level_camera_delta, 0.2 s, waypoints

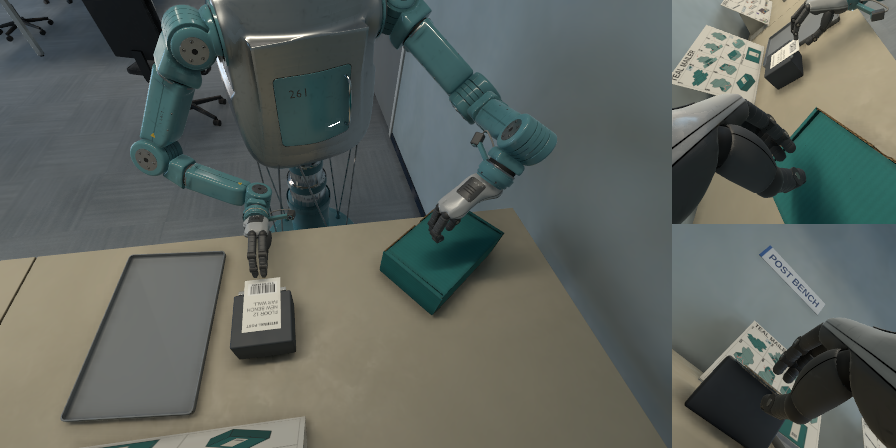R -163 604 348, 11 47 -88, 6 -89 -46, 26, tips 15 26 125, 21 68 125, 4 68 125. L 228 523 402, -1 100 0, 84 1 54, 20, tips 15 -29 125, 21 -65 125, 4 -65 125. Base. Camera 1464, 0 78 62, 100 0 0

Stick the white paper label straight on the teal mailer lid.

R501501484500500500499t500500500i500500501m500500499 L500500500500500500501t500501500i500500499m500500500 B500500500
